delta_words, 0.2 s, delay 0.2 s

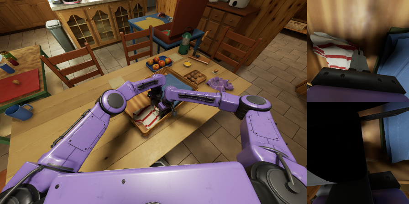R 57 641 342, -21 98 -7, 80 21 56, 10. L -2 642 427, -14 98 -16, 81 21 54, 3. Base. Camera 684, 0 82 57, 100 0 0

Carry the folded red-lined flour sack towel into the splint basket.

R up 2 near 1 close 3 L up 6 tipaway 0 open 25 B500500500
